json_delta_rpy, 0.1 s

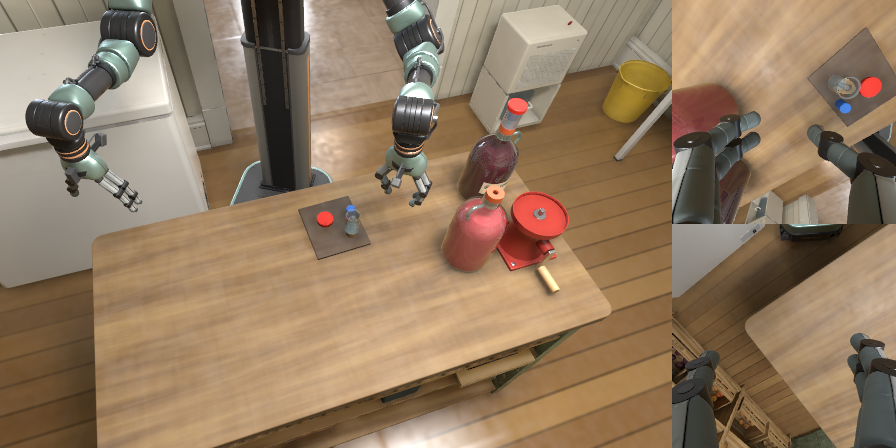R 613 -198 989, 0 0 -100, 0 100 0, 126, tips 0 -75 146, 12 74 147, -12 74 147. L 461 467 1007, -1 6 -100, -24 -97 -6, 47, tips 0 32 145, 12 -31 147, -12 -32 147. Base. Camera 1136 420 1824, -56 -8 -82, -20 98 4

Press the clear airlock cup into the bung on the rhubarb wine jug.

{"left": {"position": {"x": 0.8, "y": -18.6, "z": -14.5}, "rotation": {"roll": -0.6, "pitch": 0.0, "yaw": -0.1}}}
